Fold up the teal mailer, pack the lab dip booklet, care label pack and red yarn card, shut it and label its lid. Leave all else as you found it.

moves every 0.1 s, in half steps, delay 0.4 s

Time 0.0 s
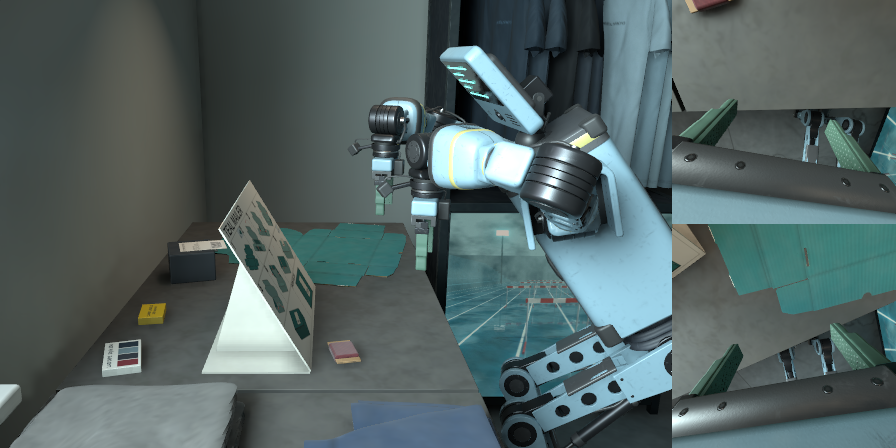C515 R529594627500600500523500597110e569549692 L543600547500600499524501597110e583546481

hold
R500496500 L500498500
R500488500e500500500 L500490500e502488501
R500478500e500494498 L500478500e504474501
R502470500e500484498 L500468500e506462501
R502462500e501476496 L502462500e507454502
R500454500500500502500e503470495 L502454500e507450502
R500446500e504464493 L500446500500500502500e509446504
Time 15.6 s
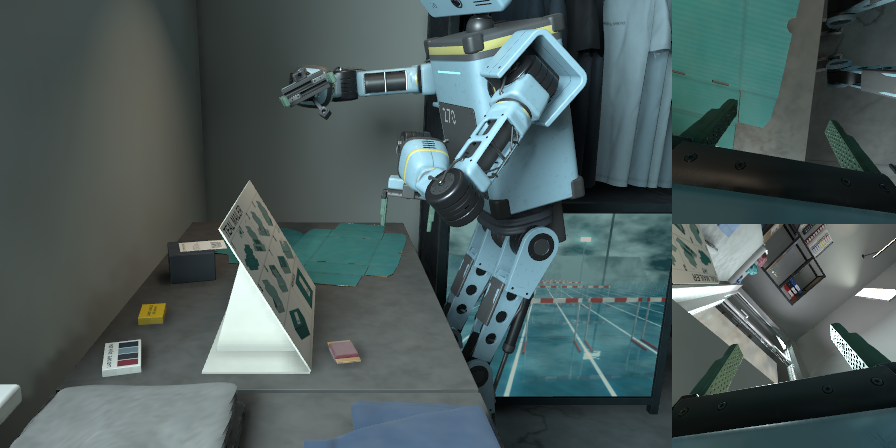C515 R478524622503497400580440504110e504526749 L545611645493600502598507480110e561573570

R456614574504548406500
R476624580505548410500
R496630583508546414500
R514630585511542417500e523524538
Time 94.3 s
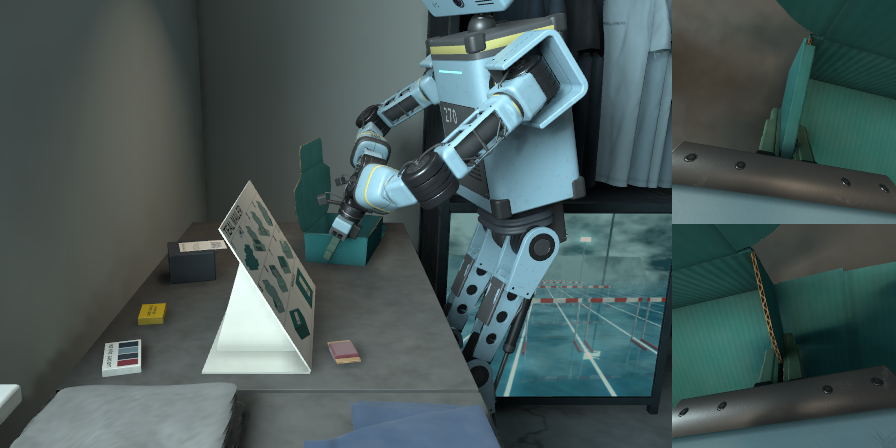C515 R511634713472596507520499598002e531556782 L493634651457590510524500597009e549566578

hold
hold
R500516500498500500524 L500530500501500498495
R498512500 L498522499
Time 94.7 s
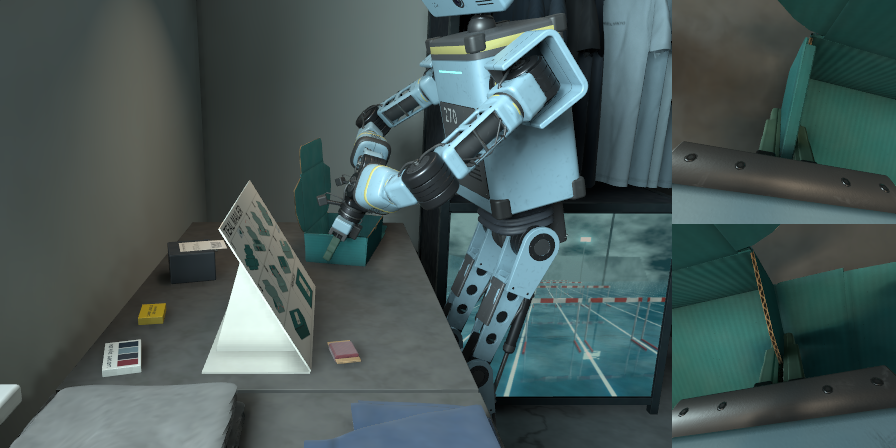C515 R511635713472596507520499598002e531556782 L493634651457590510523500597009e549566578

R498508500 L498512499
R496496501 L498506499
R494464501 L498504499
R498432500 L500502498
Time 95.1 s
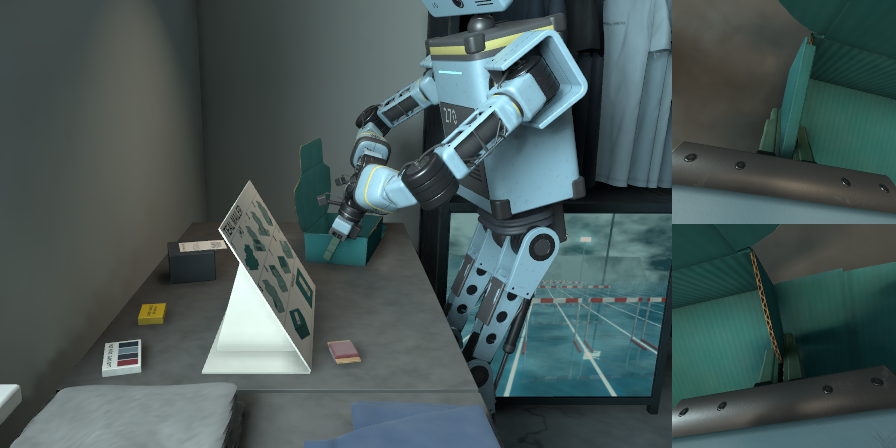C515 R511635713473596507520499598016e531556782 L493634651457590510524500597009e549566578

R502416500497498503500e495462520 L500504492
R500420502496498501482e494460518 L499512486
R490452517495500495500 L479506491492498502500e488490511
R477480532491500490500 L460502479e487482499
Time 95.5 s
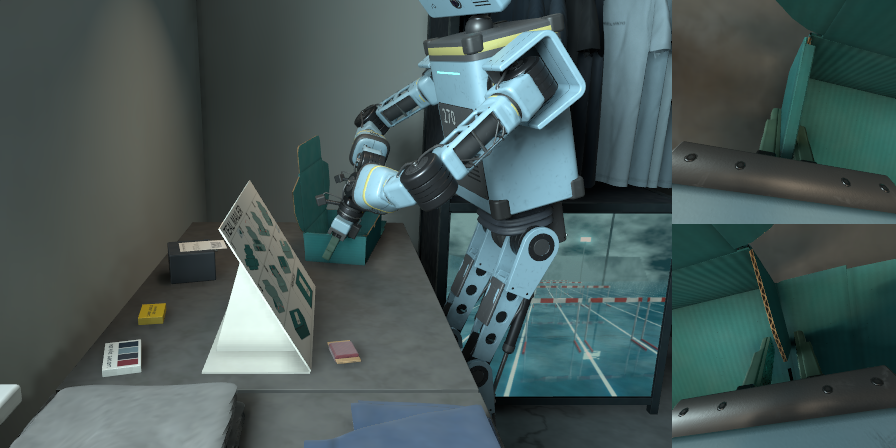C515 R511628713472596507520499598026e530554783 L493632652458590516524494597009e549566577

R472496538489500488500 L453502474
R472496538489500490500 L453502474
R472494538489500490500 L452500472
R472494538489500488500 L453502474
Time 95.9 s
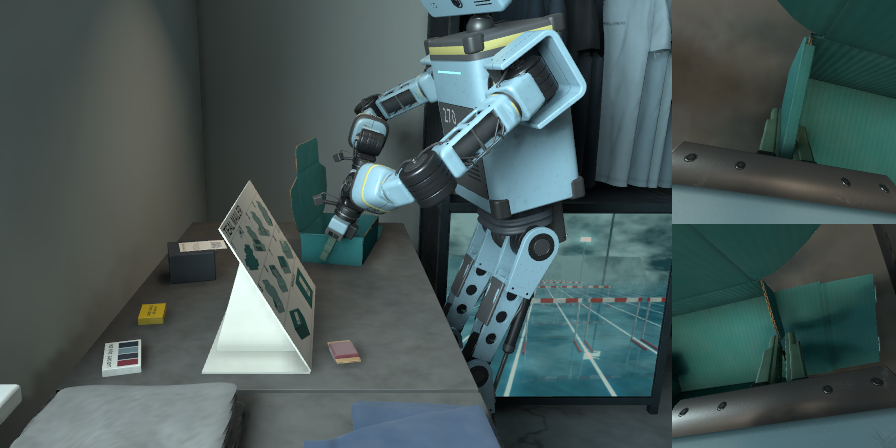C515 R507616717476597501520504598007e531545790 L487634648457590510523500597009e547563578

R470494538489500488500 L453504474
R470494538489500490500 L451502475
R470494538489502490500 L450500473
R472494538489502488500 L452502472e486486512
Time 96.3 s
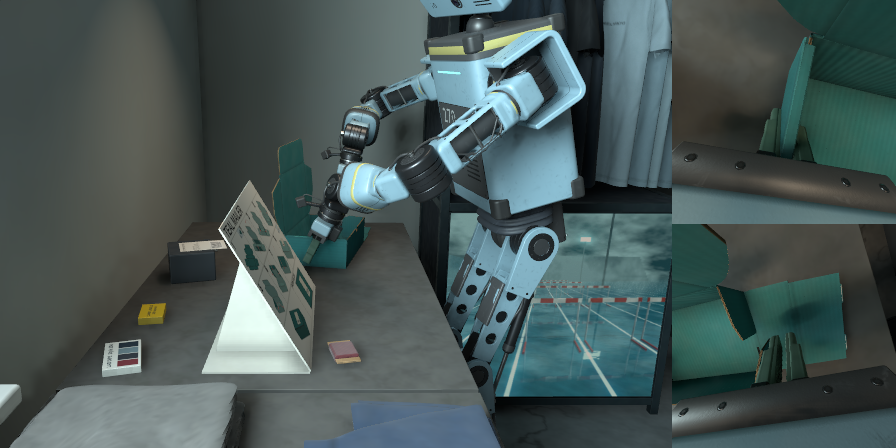C515 R502614724483598494520509597007e537539797 L478634642458590510523500597009e545561578

R472492538489500488500 L453502474e485486514
R472492536489500490500 L453502476e487490515
R484498520 L473510484e495500514
L492514494e500504508
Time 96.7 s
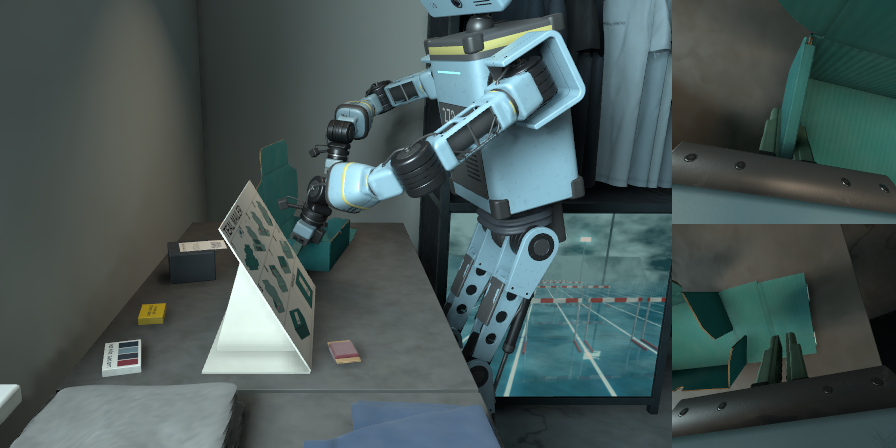C515 R495612732491599486522516596007e541535802 L467634636458590510523500597009e542559580

R500502500500500500500 L502514500
L504514499
hold
hold
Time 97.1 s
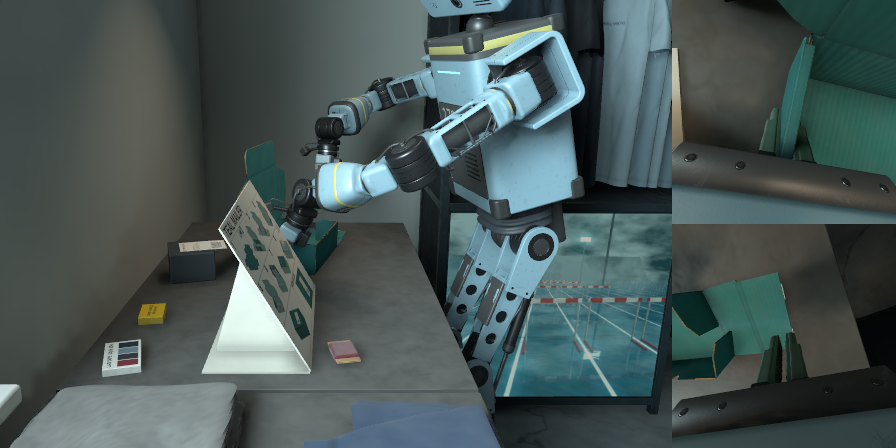C515 R491611737495598481523519595007e542533803 L460634633457590510523500597009e540557583

hold
hold
R502500500
hold
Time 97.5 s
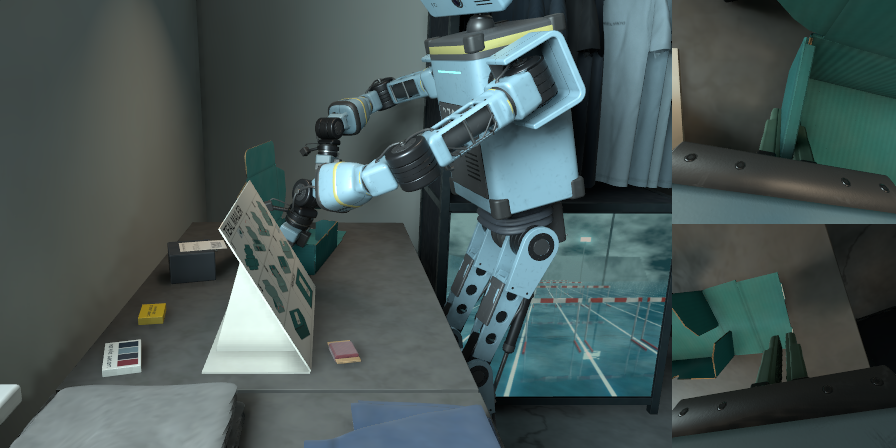C515 R492611737495598481523519595007e542533803 L460634633457590510523500597009e540557583

hold
hold
R498518466
R495534429
R495542413e447538449
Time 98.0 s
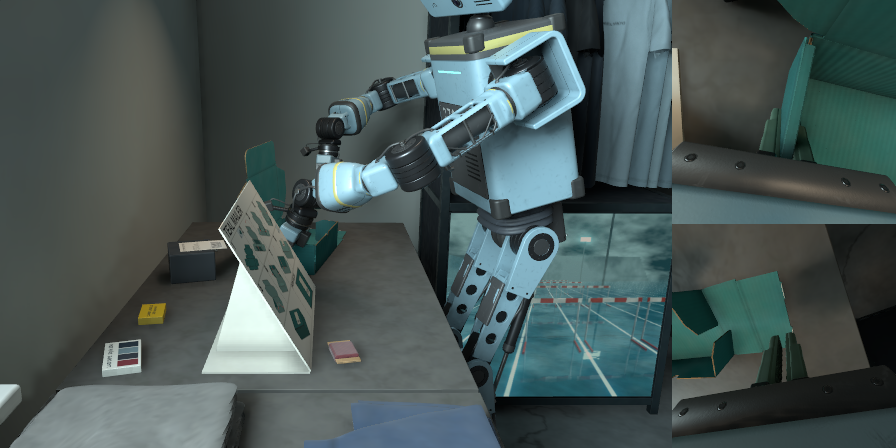C515 R492611737495598481523519595007e542533803 L460634633457590510523500597009e540557583

R494538417500498500500
R496538417
R497538418
R494534425
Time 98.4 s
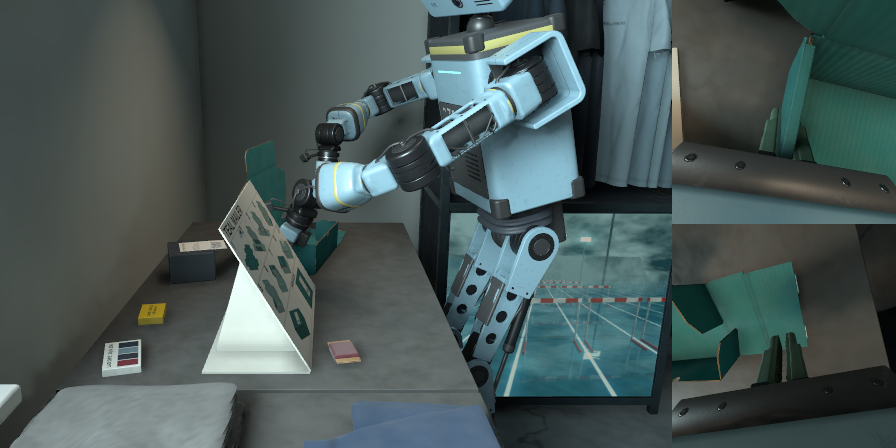C515 R492617725495598481523519595007e535538796 L460634633457590510523500597009e540557583

R493526436
R491514447
R492506457
R491502463500500500500e482504467
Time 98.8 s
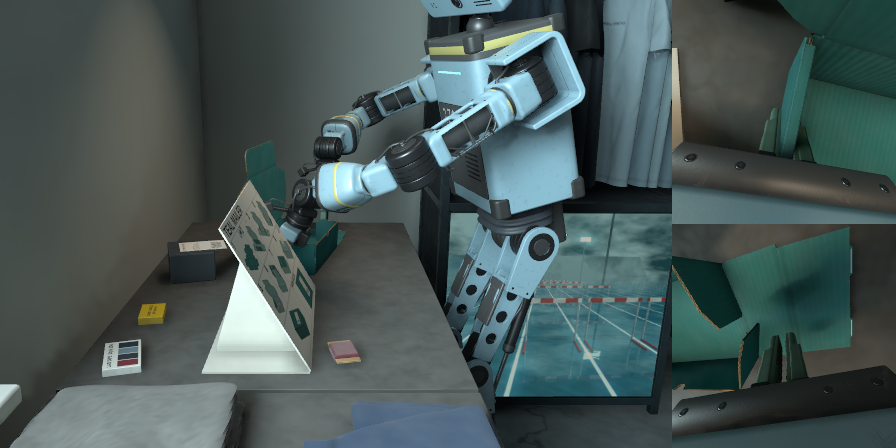C515 R491625708495598482522519596007e526547784 L460634633457590510523500597009e540557583

R491500473e484498477
R498496517
R506496566
R505496596
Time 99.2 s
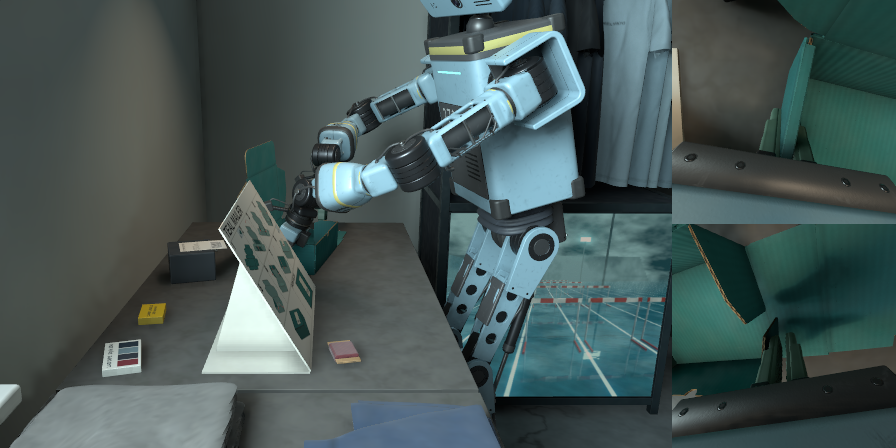C515 R489627697495598482522519596007e522550775 L460634633457590510523500597009e540557583

R501500605
R497500606
R497500608
R498502610e546464553
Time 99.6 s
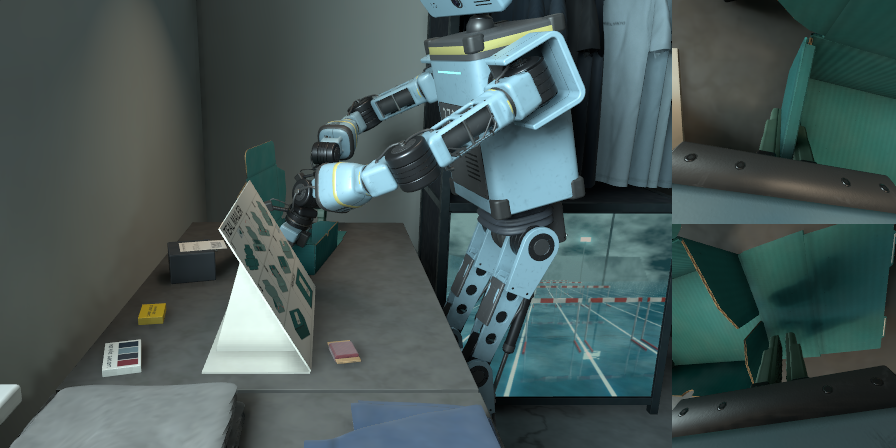C515 R490626709495598482522519596007e526547783 L460634633457590510523500597009e540557583

R496502602e539466544
R497502563
R499504521
hold
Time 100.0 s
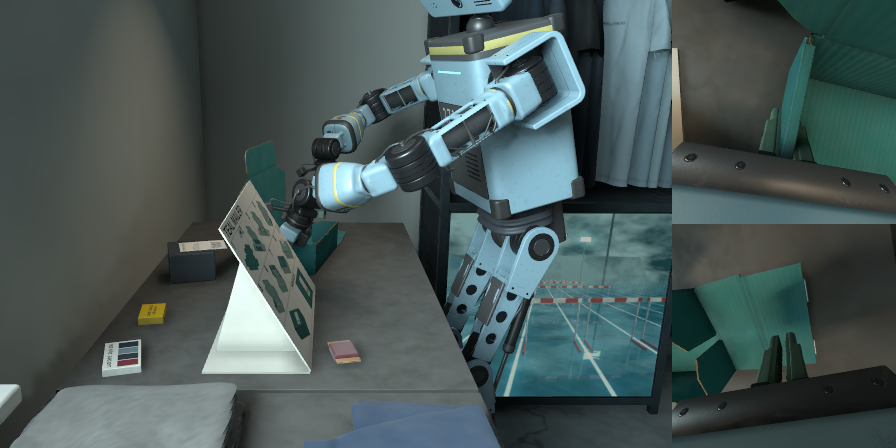C515 R489626732495598481522519596007e537540797 L460634633457590510523500597009e540557583

hold
R500524498 L504514499504500499500
R500546498 L503514497508500498500
R500550498 L501514498510500498500
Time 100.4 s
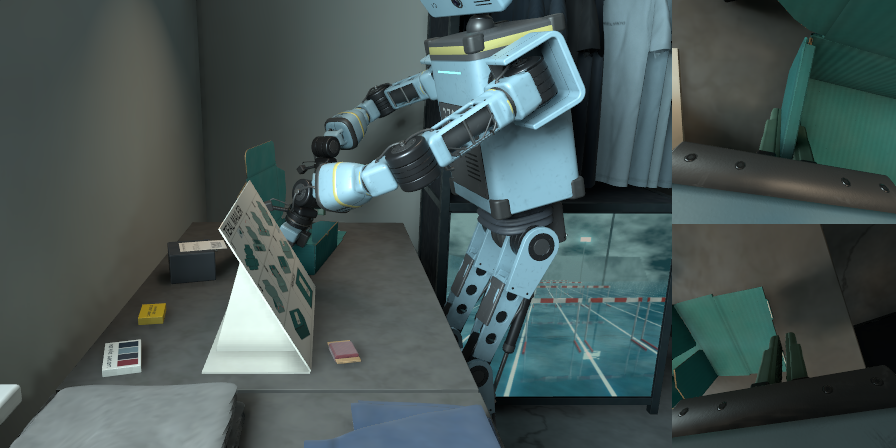C515 R489626741495598481522519596007e540538800 L460634633457590510523500597009e540557583

R500538498 L502514500508500498500
R495522489
R493506479
R495488479498500500500
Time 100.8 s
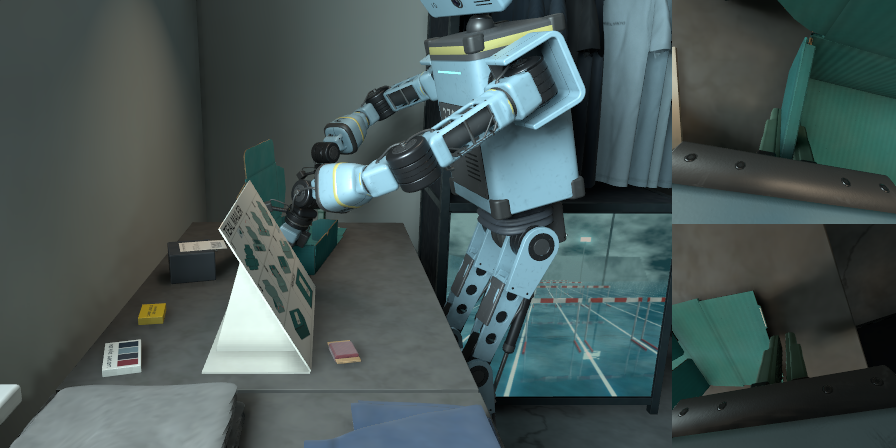C515 R489635740496598481522519596007e539542798 L460634633458590515523495597009e541557582

R495472481494500501500
R493458481493500504500
R491446473491500506500
R491438461490502509500 L504514501500500500500
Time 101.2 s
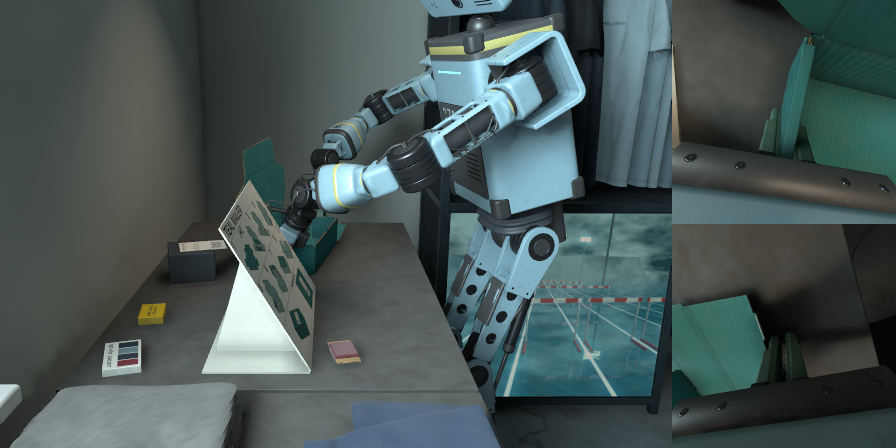C515 R488635737495598481522520596007e537543796 L460634633458590515523495597009e541558582

R488434451490502509508 L504514501498500500500
R486436444492502510500e489484497 L504514501496500501500
R484438436491502513537e484486492 L504514501496500501500
R485444428487504513500 L504514501
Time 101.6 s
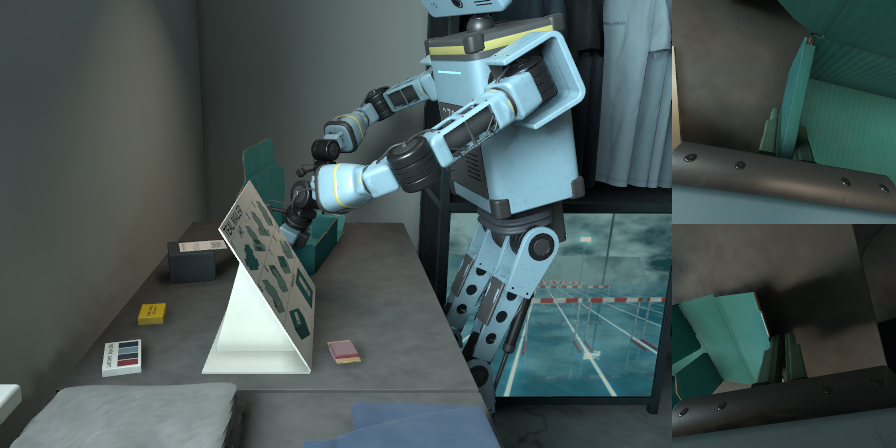C515 R487624733491597475522526594006e539540799 L460634633458590514523496597009e541557582

R484456424483504514534 L504514501498498500500
R481474420481504517500 L504514501500498500500
R481492422479506517500
R483508430477506516500
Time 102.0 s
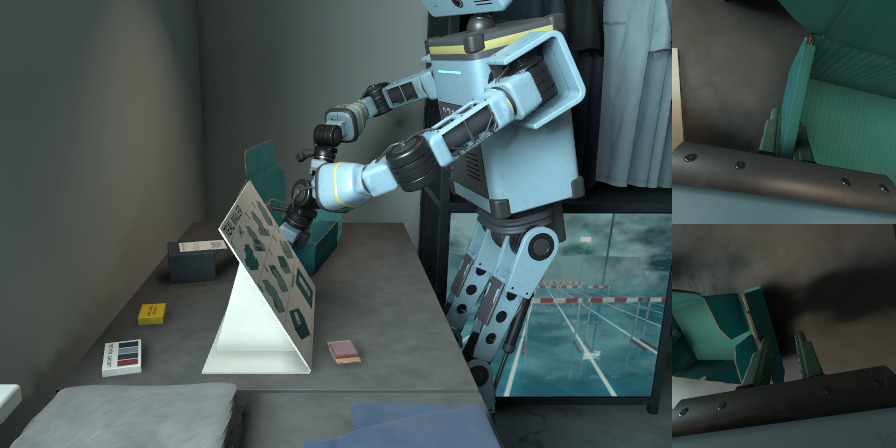C515 R484611720482593469521535591042e536537797 L460634633457590511524500597009e540557583

R485518440477504514500
R488524451478504511500
R488528458482504511500
R489528464488504509500
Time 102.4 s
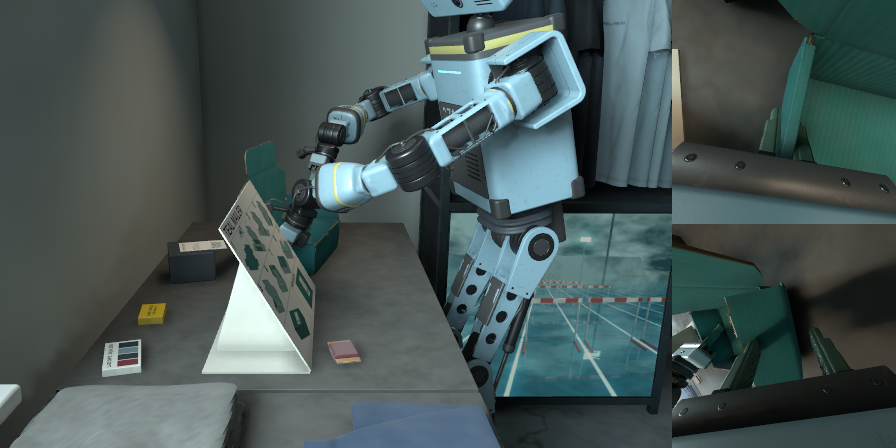C515 R480609702468583454519553583062e533543793 L460634633457590510524500597009e540557583

R491526471493502506500
R494516485e493510487
R497506495
hold
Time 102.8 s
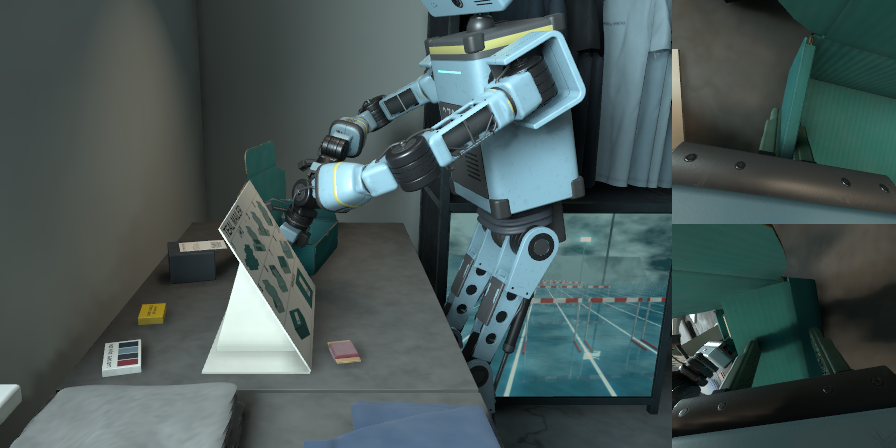C515 R478613693461575446518564575062e534551789 L460634633457590510524500597009e540557583

hold
R497510497522504499497
R495518495543508498500
R494522493549508500500
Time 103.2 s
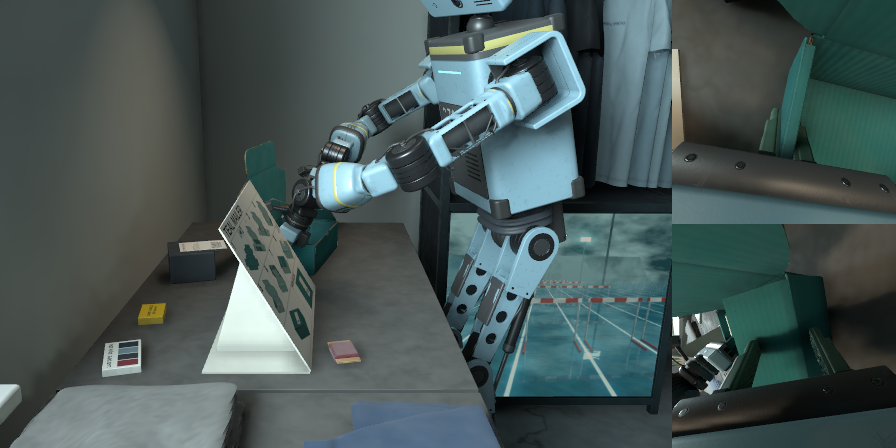C515 R478615691460574445517565574062e533552787 L460634633457590510524500597009e540557583

R493524498551508500497
R494526499551506500500e453506425
R494528501551504498494e456502422
R493530504547502499500e465506424
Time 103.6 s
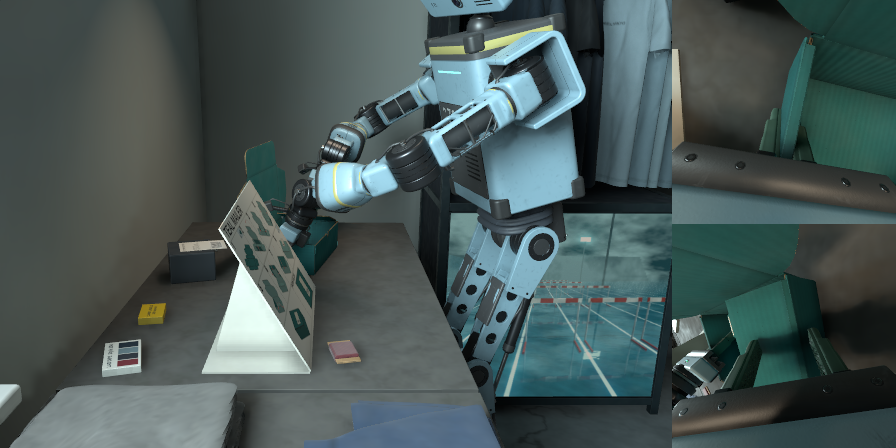C515 R477618690459584466520545587059e527554779 L460634633457590510524500597009e540557583

R495532505541502498493e475508432
R496538507525502500500
R496544509509500502495
R498548511502500501500
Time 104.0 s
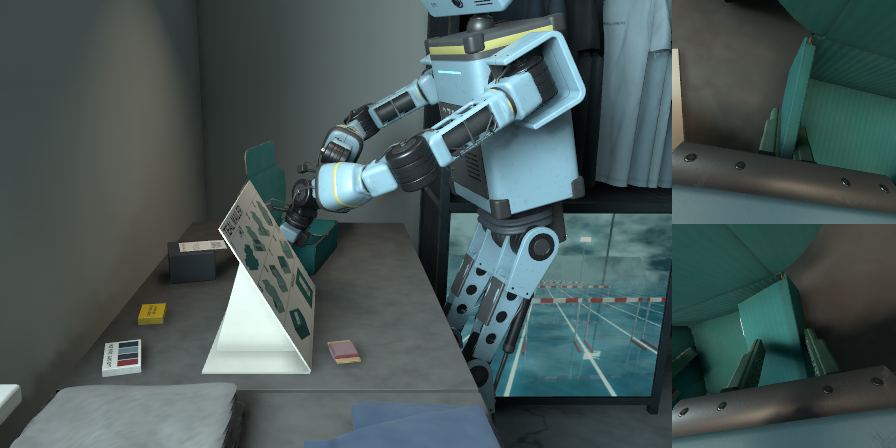C515 R476623690458591499522511597050e519556763 L460634633457590510523500597009e540557583

R498540509
R499524506
hold
hold
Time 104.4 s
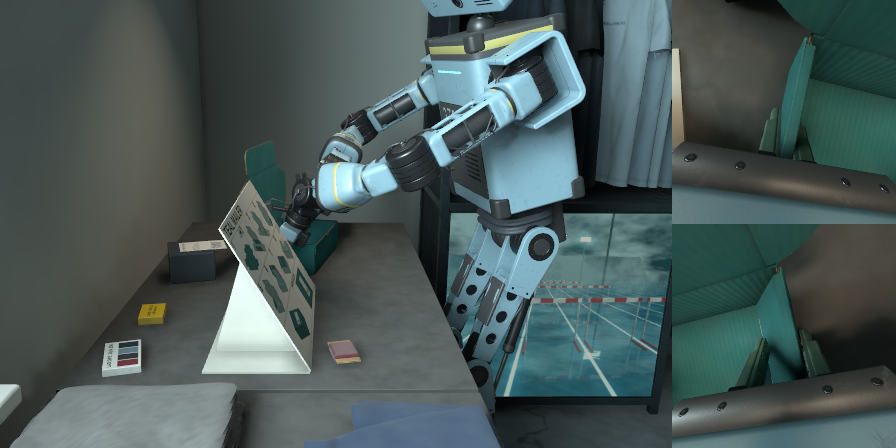C515 R475631692457590510523500597038e519559757 L460634633457590510523500597009e540557583

hold
R499500506500500500493
R500498510
R501496512502500500493
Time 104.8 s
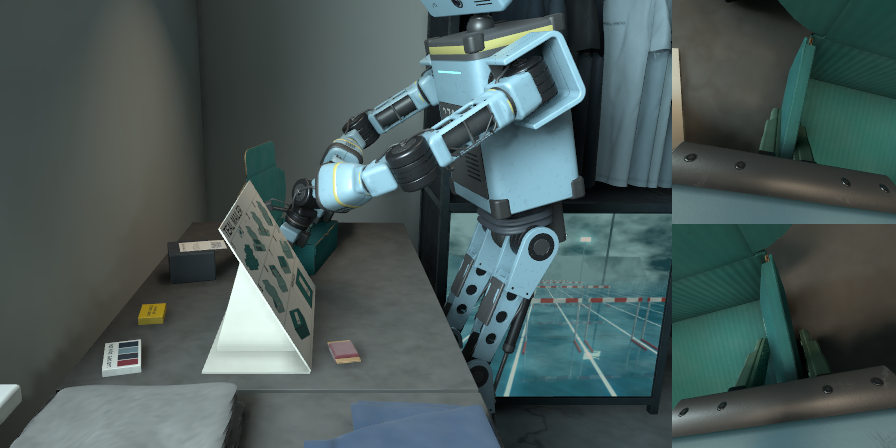C515 R475634693457590510523500597038e519560758 L460634633457590510523500597009e540557583

R500494510
R500496510502502500493
R500496510
R500496508502500500493
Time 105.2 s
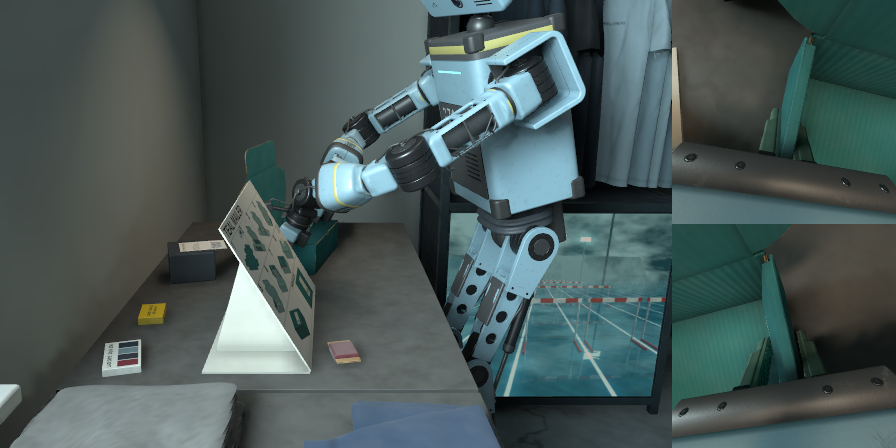C515 R476633693457590509523501597028e520560759 L460634634458590511523499597009e540557583

R500496508
R499496506502500500493
hold
R499500502502500500495
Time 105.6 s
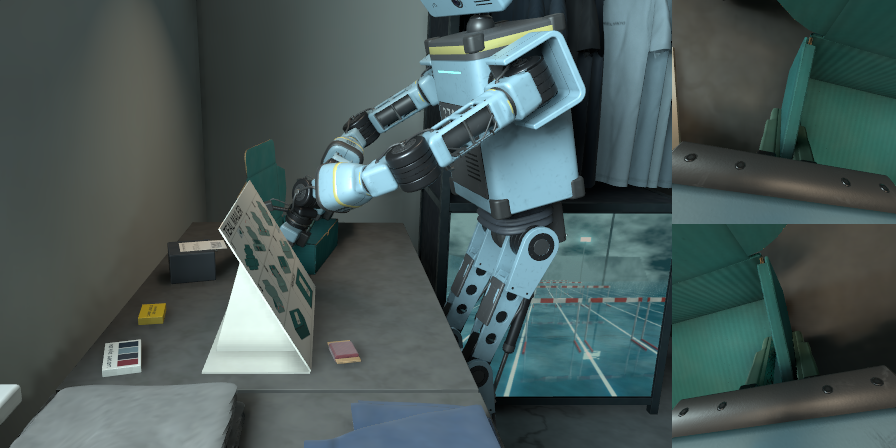C515 R476632695457590509523501597018e520559760 L460634634458590511523499597009e540557583

hold
R498498500500502500496
hold
R498498499498500500496
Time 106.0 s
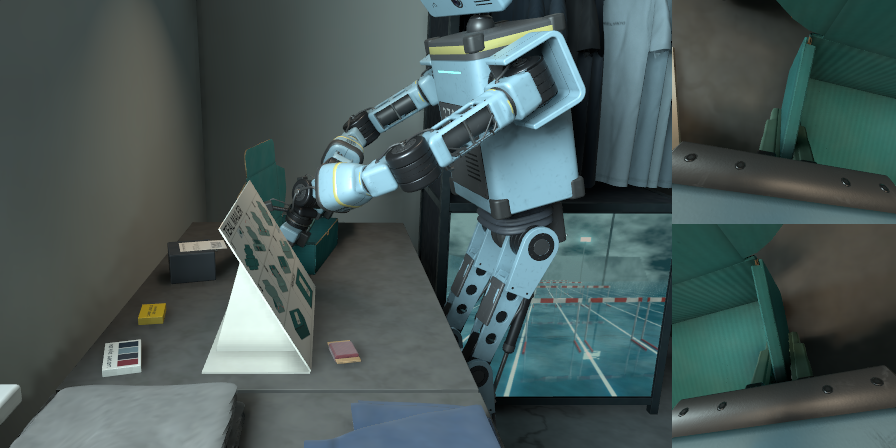C515 R476632695457590510523500597011e520559761 L460634634458590511523499597009e540557583

R498498499498500500504
hold
R500500498496500501508
R500508498
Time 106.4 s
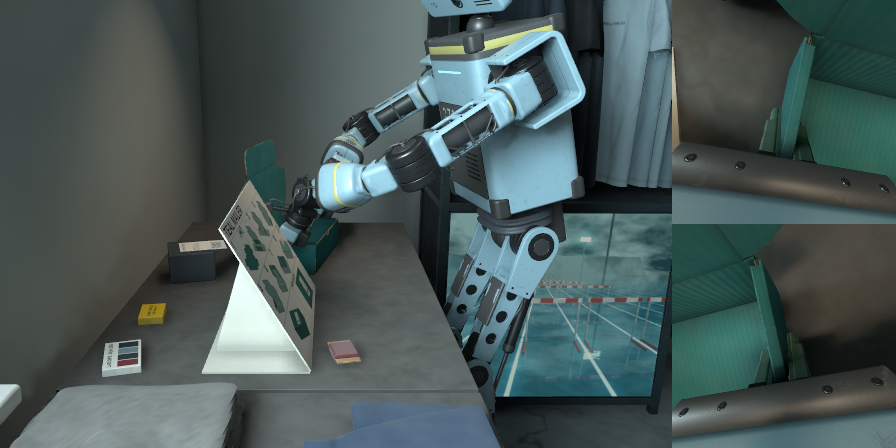C515 R476632696457590511523499597010e520559760 L460634634458590511523499597009e540557583

R500516498
R500518500
R500518500e499502496
R500524500
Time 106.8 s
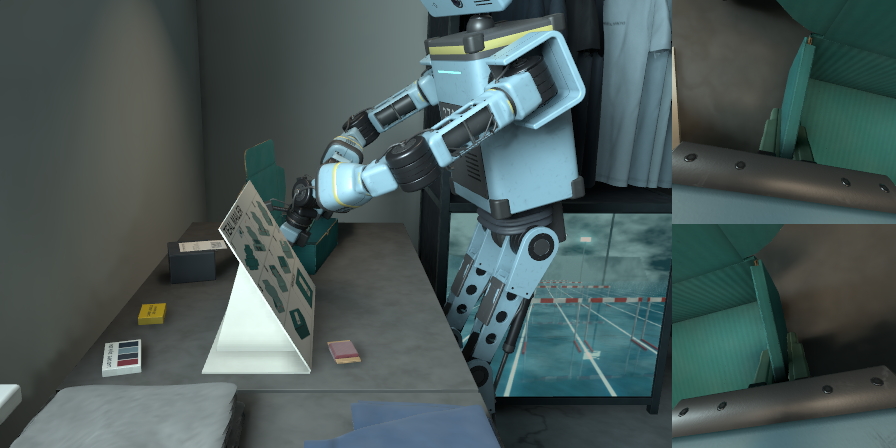C515 R476632696457590511523499597010e520559760 L460634634458590511523499597009e540557583

R500528502500502498508
R500534502
R500536502
R500536502
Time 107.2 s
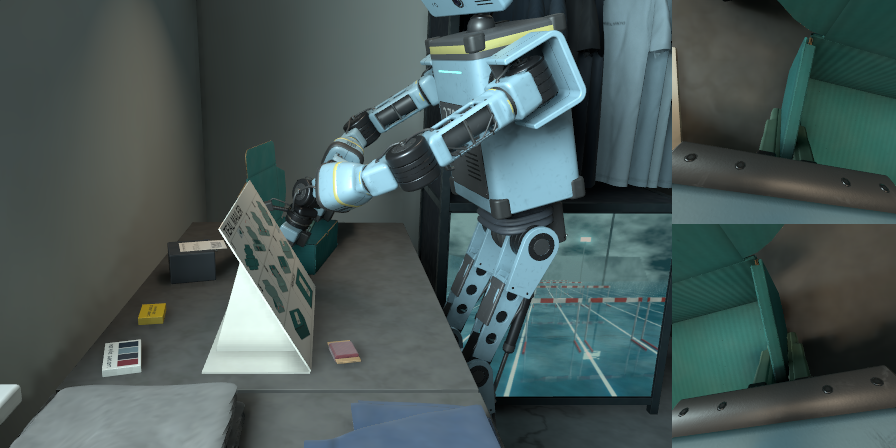C515 R476633696456589510523500597010e520559760 L460634634457590510523500597009e540557584

hold
hold
hold
hold
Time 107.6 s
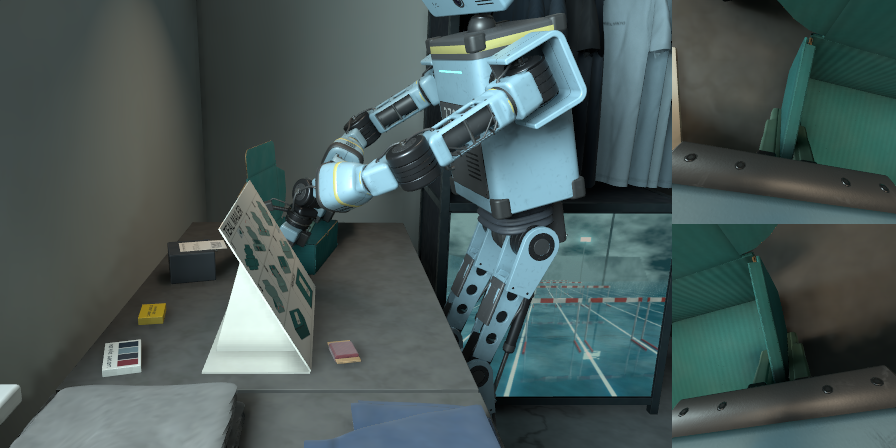C515 R476634696457590510523501597011e520560760 L460634634457590510523500597009e540557584

hold
hold
hold
R499534502
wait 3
R499536502
hold
hold
R499524502502500501490
R499514502
R499512502
hold
hold
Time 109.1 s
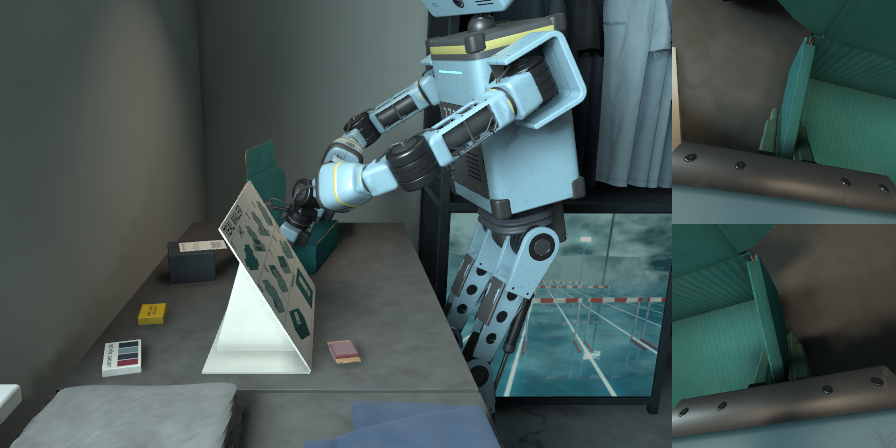C515 R476634696458590510523500597010e520560760 L460634633457590510523500597009e540557584

hold
hold
hold
hold
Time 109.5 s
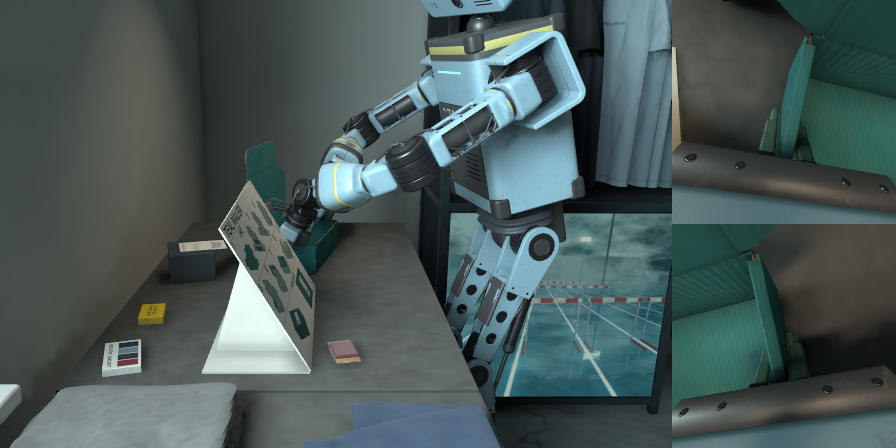C515 R476634696458590511523499597009e520560760 L460634633457590510523500597009e540557584

R499516502499502504505
R499522502
R499528502
R499534502
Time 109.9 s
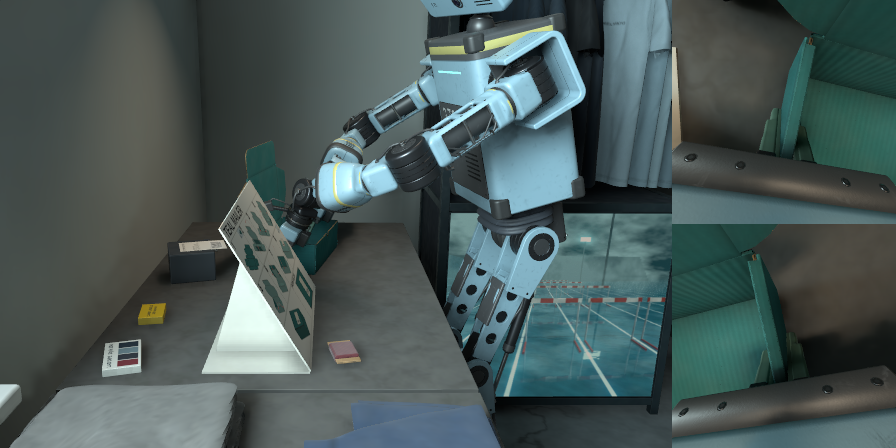C515 R476634696459590511522499597009e520560760 L460634633457590510523500597009e540557584

hold
R499534502499502504505
hold
hold
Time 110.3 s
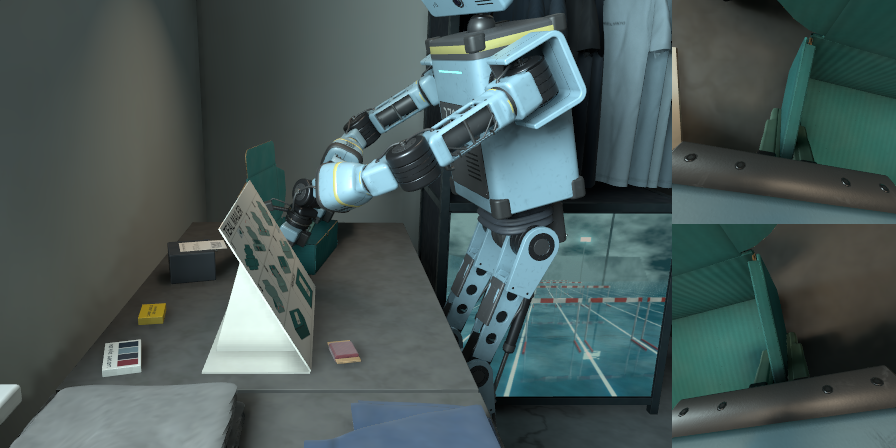C515 R476635696459590511523499597009e520560759 L460634633457590510523500597009e540557584

hold
hold
L501514496
hold
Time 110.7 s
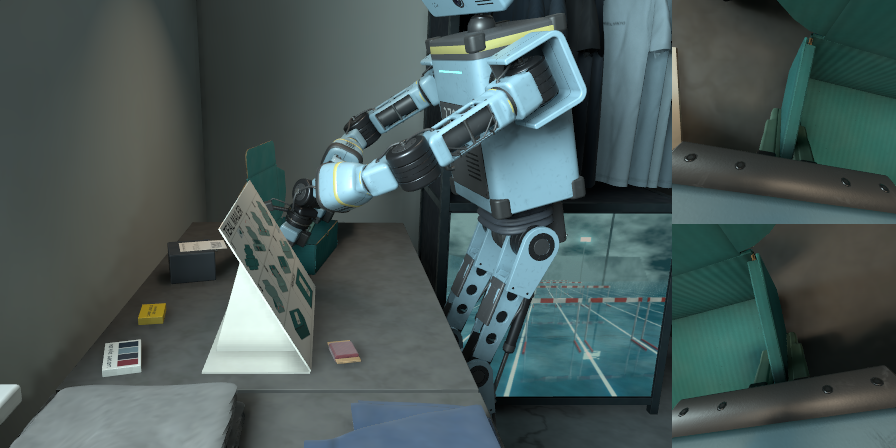C515 R476635696459590510523499597009e520560759 L460634633457590510523500597009e540557584

hold
R499524502499502504490 L501512496
R499516502500500502500 L499508496
R498506500 L499504496
R500500500 L503502495500498500500
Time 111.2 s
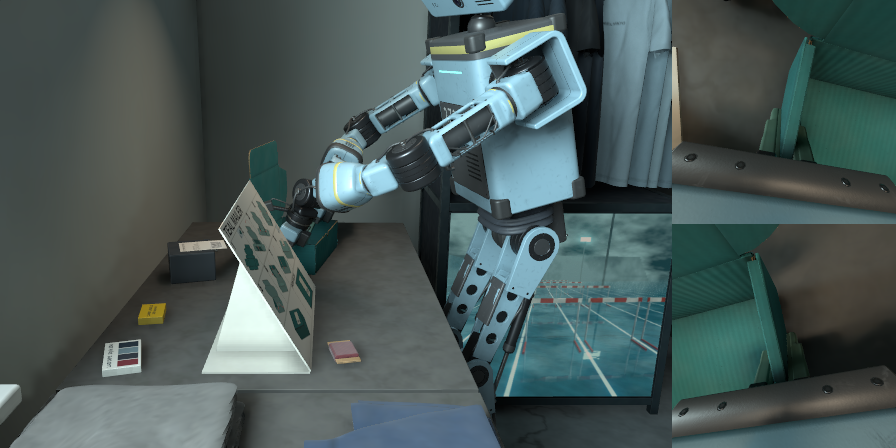C515 R476635696459591510523499597009e520560760 L460634633457590510523500597009e540557584

R512498499500494502500e500492508 L527502491500492500500
R528498497498490500500 L554502487500486500500
R538500495498486500500 L570504485500484498500
R538502495498486500500 L572506485500484498500
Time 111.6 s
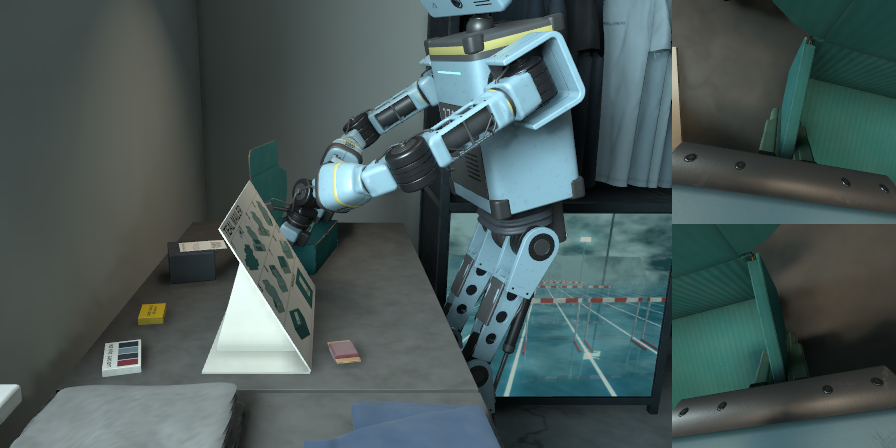C515 R476634695459590510522499598009e520560760 L461634633457590509522500598009e540558583

R536504495498486500500 L570508485500484498500e530510464
R535506493498488500500 L569508487500486498500e527508469
R535504493498486500500 L571506487500486498500
R536504495500486500500 L573508486500484498500
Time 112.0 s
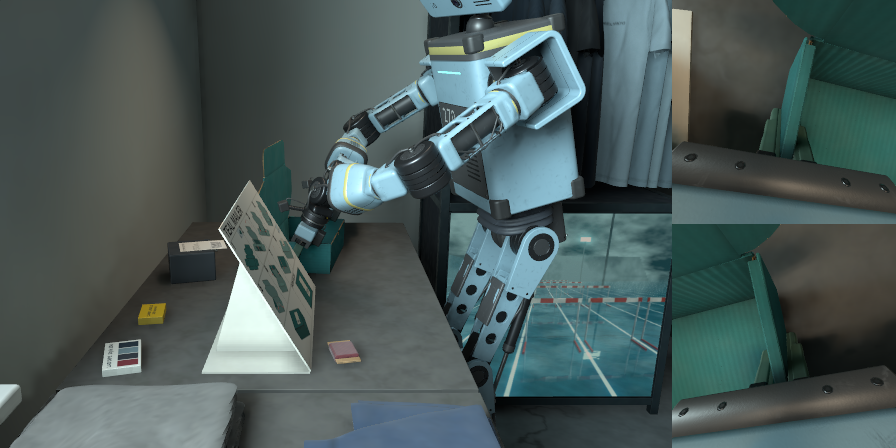C515 R483634694458590506512499599009e521559763 L473633631456590505512500599009e546560574

R535502493498488500500 L571506487500486498500
R535502493498488500500 L571506487500486498500
R535502493498488500500 L571506489499484496500
R534504494498488500500e502500508 L571506489499486496500e526510481
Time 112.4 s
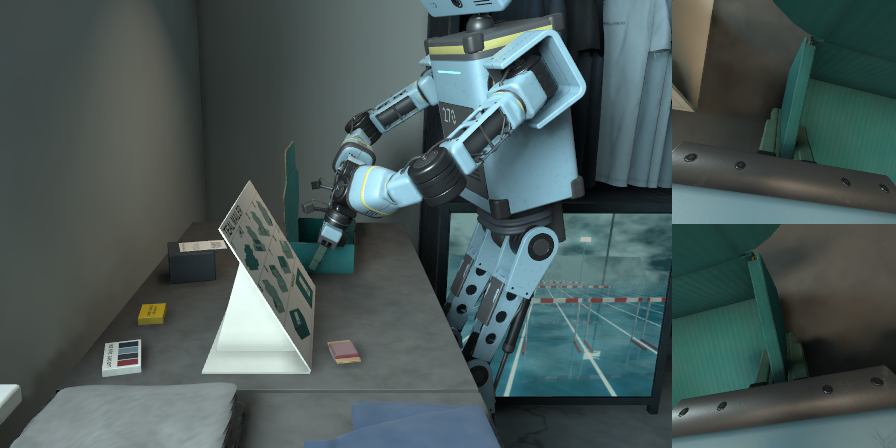C515 R491634693457590501499499600009e522560765 L490633629455589500500500600009e553562567

R533502492498488500500 L571504489500484498500e525510484
R533502492498486500500 L572504491500484498500
R535502492498488500500 L572504491500486498500
R533502492498490500500 L566506492500486498500
